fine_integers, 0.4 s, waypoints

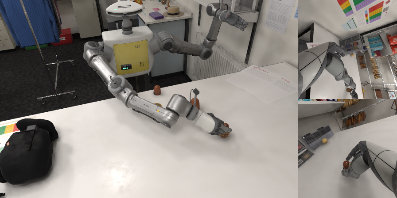R 811 265 1016, -8 83 -56, 100 10 1, 22, tips 14 24 135, 17 78 136, 7 47 73, -11 45 65. L 289 603 1271, 92 -39 9, -39 -83 39, 104, tips 9 10 133, 25 -112 135, 6 -113 135, -11 -113 131. Base. Camera 1410 -213 1715, -78 19 -60, 27 96 -5
81064,26485,101562,-15350,-16999,-8234,2217,1417,2407,13455,1657,7753,13552,728,4735,7326,-1081,4484,6507,28939,60273,127086,18048,50,18109,10370,877,988,13310,2491,-11246,13485,648,-11254,13532,-1139,-11325,13128,0,0,0

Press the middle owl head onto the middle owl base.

77700,23685,104020,-15023,-17229,-8037,3371,1334,1580,13405,1662,8527,13553,628,4741,7920,-1080,4381,7049,28951,60264,127089,18046,37,18122,10370,877,987,13310,2493,-11248,13484,648,-11252,13532,-1140,-11325,13128,1,2,0
